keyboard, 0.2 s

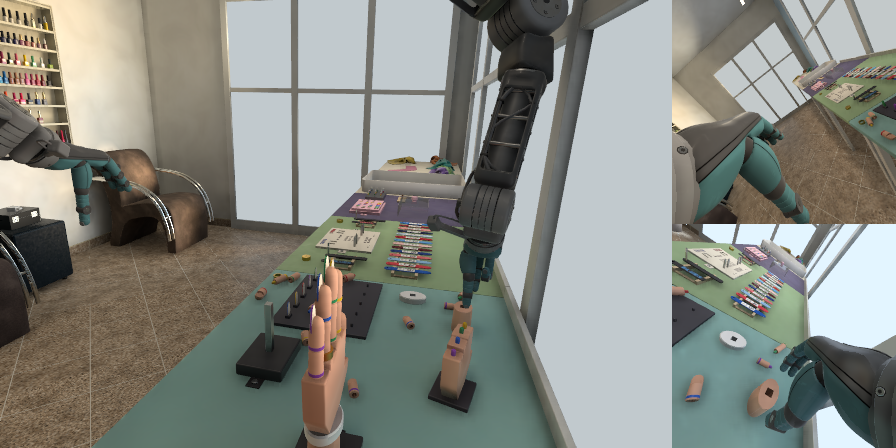R 271 340 709, 0 100 0, 40 0 92, 64, tips 15 8 124, 24 86 126, 6 86 125, -10 40 66. L -433 178 728, 6 94 33, -17 34 -93, 96, tips 15 12 123, 21 -106 124, 4 -106 125, -13 -107 122. Camera 425, 1 28 96, 100 -2 0

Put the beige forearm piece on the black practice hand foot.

R> a3 f21 w3
